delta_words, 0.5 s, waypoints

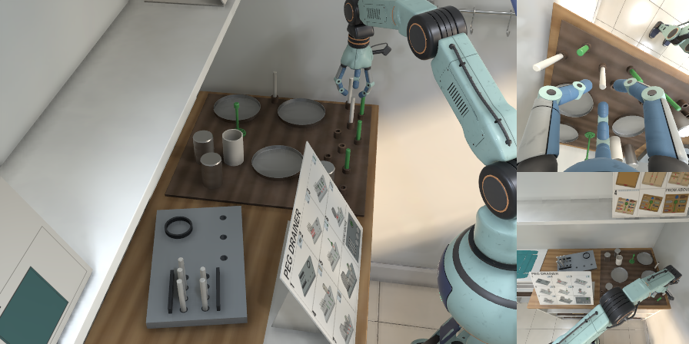R 263 1001 1590, 0 100 0, -27 0 -96, 38, tips 0 -27 147, 23 14 147, -23 14 146. Base. Camera 1148, -1 64 77, 100 2 0

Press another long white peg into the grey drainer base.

R left 1 down 22 close 29t500515500i488493500m511493500 B500500500
